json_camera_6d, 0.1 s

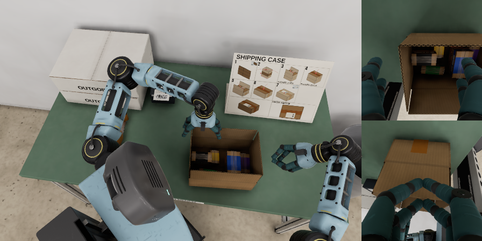R 354 141 904, -61 25 75, -8 92 -37, 0, tips 18 -5 131, 19 8 130, -19 8 130, -19 -5 131. L 80 40 940, 3 51 86, 100 6 -7, 112, tips 19 66 131, 19 -66 131, -19 -66 131, -19 66 131. Base. Camera 1062, -2 -51 -86
{"right": {"position": [0.354, 0.141, 0.904], "rotation": [0.792, 0.287, 0.539, -0.080, 0.924, -0.375], "gripper": 0.000, "thumb": [0.018, -0.005, 0.131], "index": [0.019, 0.008, 0.130], "middle": [-0.019, 0.008, 0.130], "ring": [-0.019, -0.005, 0.131]}, "left": {"position": [0.080, 0.040, 0.940], "rotation": [0.086, -0.861, 0.502, 0.996, 0.060, -0.066], "gripper": 0.112, "thumb": [0.019, 0.066, 0.131], "index": [0.019, -0.066, 0.131], "middle": [-0.019, -0.066, 0.131], "ring": [-0.019, 0.066, 0.131]}, "base": [0.000, 0.000, 0.000]}

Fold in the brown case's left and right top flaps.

{"right": {"position": [0.345, 0.153, 0.924], "rotation": [0.791, 0.289, 0.540, -0.080, 0.923, -0.376], "gripper": 0.000, "thumb": [0.018, -0.002, 0.130], "index": [0.019, 0.004, 0.129], "middle": [-0.019, 0.004, 0.129], "ring": [-0.019, -0.002, 0.129]}, "left": {"position": [0.084, 0.059, 0.961], "rotation": [0.077, -0.861, 0.503, 0.997, 0.054, -0.061], "gripper": 0.111, "thumb": [0.019, 0.066, 0.131], "index": [0.019, -0.066, 0.131], "middle": [-0.019, -0.066, 0.132], "ring": [-0.019, 0.066, 0.132]}, "base": [0.000, 0.000, 0.000]}
